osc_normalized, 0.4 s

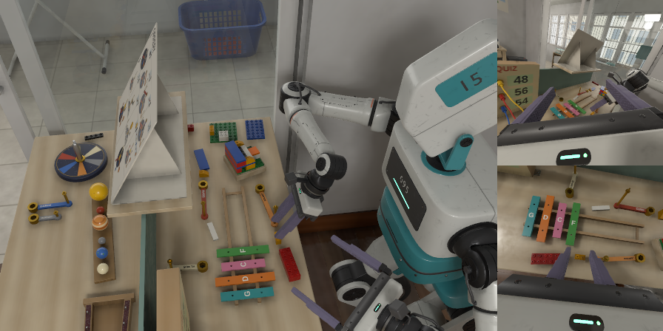R 433 -80 70, 47 -2 -88, -4 -100 0, 46. L 413 179 268, 58 -81 -7, -74 -56 38, 128. Base. Camera 650 701 1165, -12 -68 -72, -99 17 0

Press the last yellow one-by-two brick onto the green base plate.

[0.008, -0.017, -0.251, 0.000, 0.000, 0.000, 0.28, 0.000, 0.000, 0.000, 0.000, 0.000, 0.000, -1.00, 0.000, 0.000, 0.000]
